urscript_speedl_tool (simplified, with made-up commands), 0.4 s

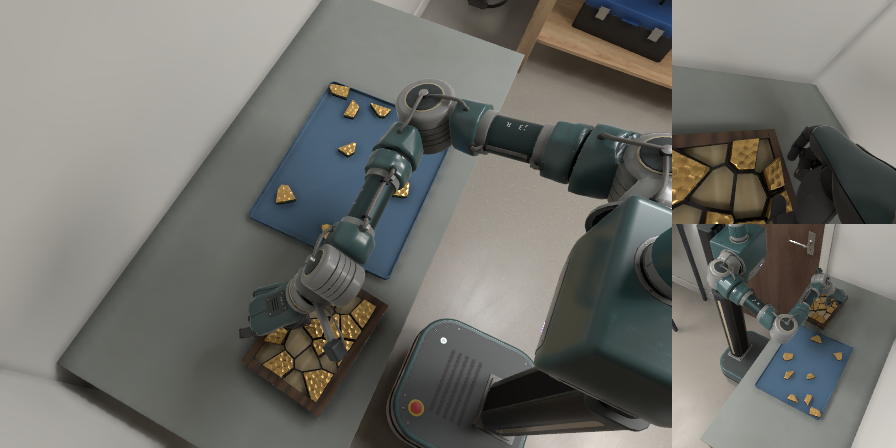R -99 854 186, 0 100 1, -98 1 -22, 29, tips 15 17 107, 16 77 108, 6 44 74, -10 40 66, -22 39 60. Base. Camera 1759, 0 91 42, 100 0 0

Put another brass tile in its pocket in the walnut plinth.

speedl(in_tool([-0.004, -0.003, 0.000, 0.00, 0.01, -1.58]), a=5)
rq_move(179)
set_thumb([0.000, 0.000, 0.000])
set_index([0.000, 0.000, 0.000])
set_middle([0.000, 0.000, 0.000])
set_ring([0.000, 0.000, 0.000])
set_little([0.000, 0.000, 0.000])
set_base([0.000, 0.000, 0.000])
